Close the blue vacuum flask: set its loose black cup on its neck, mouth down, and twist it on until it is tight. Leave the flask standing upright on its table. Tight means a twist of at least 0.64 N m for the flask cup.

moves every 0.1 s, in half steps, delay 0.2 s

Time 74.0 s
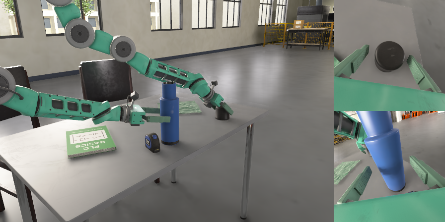C518 R503586501593517533533500406104e389531414 L577607575561567543558500418104e459520520

R531510511500500500460
R516504506500500500460 L500500500
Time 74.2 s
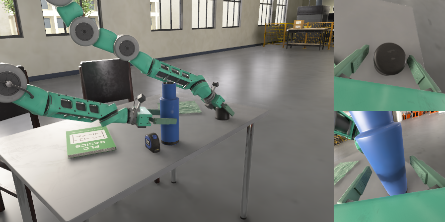C518 R508588503593517533534500406104e394531419 L578608576561567543557500418104e462519521

R504502500498500501464
L499500498498500501460
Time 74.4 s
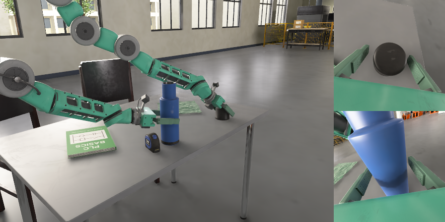C518 R511589504593517533534500406091e398529422 L578608576561567543557500418104e463519521

L500500500498500501464
R501500502
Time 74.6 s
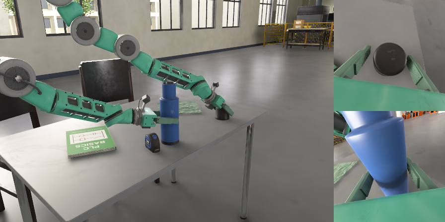C518 R511589504593517533534500406074e399529423 L578609576561567543557500418091e463519521

hold
L500500500
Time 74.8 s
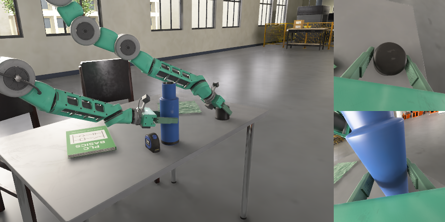C518 R511589504593517533534500406073e399528423 L578609576561567543557500418073e463518521

hold
hold
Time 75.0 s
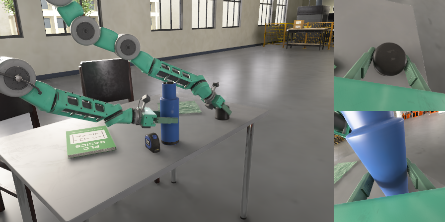C518 R511589504593517533534499406073e399528423 L578609576560567543557500418072e463518522

L500490500
L499476498
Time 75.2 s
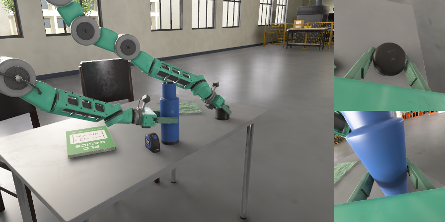C518 R511589504593517533534499406073e399528423 L578609576561567543557500418071e463518522

L495456496
L489440490e456506483
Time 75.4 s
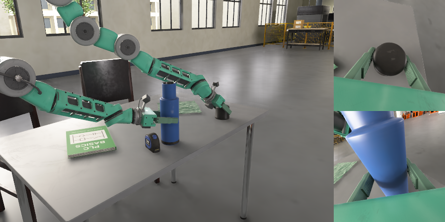C518 R511589504593517533534500406073e399528423 L578607576561567543557500418071e463518521

L479426478501500497500
L466418465
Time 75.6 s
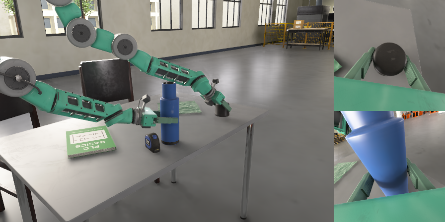C518 R511589504593517533534500406073e399528423 L578602575561567543557500418071e460518520

L452416450500500496500e409522461
L443418444501500494500e403526460
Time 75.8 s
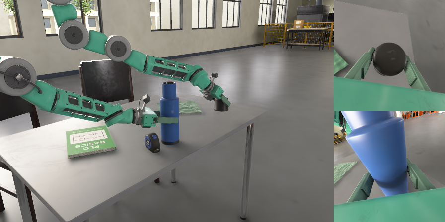C518 R511589504593517533534500406073e399528423 L575594572561567543557500418071e454519518

Re495506496 L436418436501500494500
L432420434501500494500
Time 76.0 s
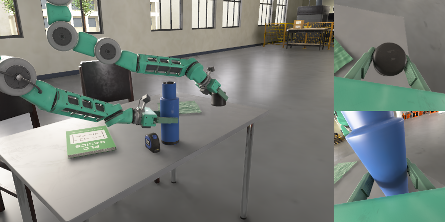C518 R511589504593517533534500406073e399528423 L570585567562566542557499418071e445521514

L433420431500500496500
L433418431498500494500
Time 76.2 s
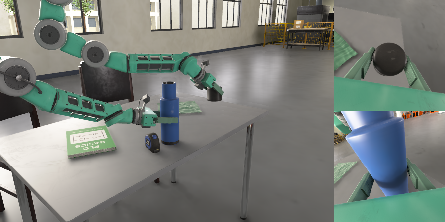C518 R511589504593517533534500406073e399528423 L563577560564564543557498418071e435523510

L433420431498500494500
L431422433501500494500
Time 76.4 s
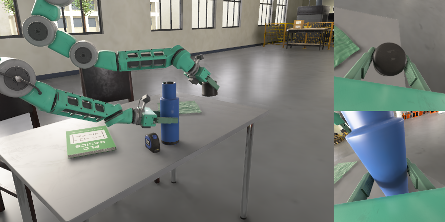C518 R511589504593517533534500406073e399529423 L556568553565563542557497418071e425523506

L430420431501500494500
Re500498500 L433420431500500496500e425506493
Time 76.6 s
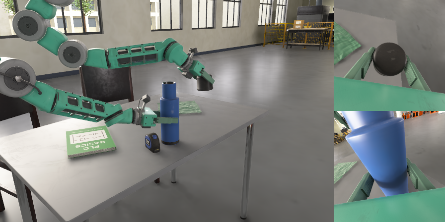C518 R511589504593517533534500406073e399529423 L549560546566562542557495418071e416522504

L433420431500500496500
L433422431500500496500
